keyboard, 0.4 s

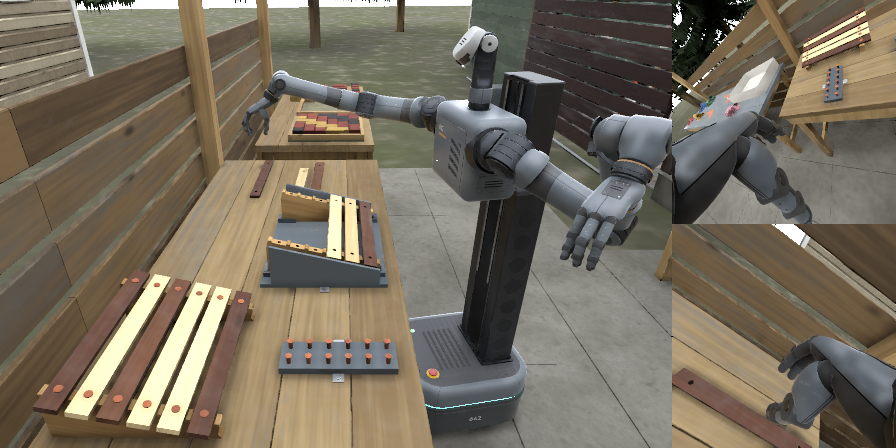R -322 507 1763, 0 100 -9, -100 0 1, 47, tips 17 15 124, 26 79 125, 6 79 124, -15 79 121. L 474 438 731, 0 100 1, 77 -1 63, 96, tips 17 13 122, 29 -106 123, 6 -107 125, -18 -107 121. Base. Camera 702, 0 47 88, 100 1 0

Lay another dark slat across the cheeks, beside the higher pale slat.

R> d2 f88 w2 z3
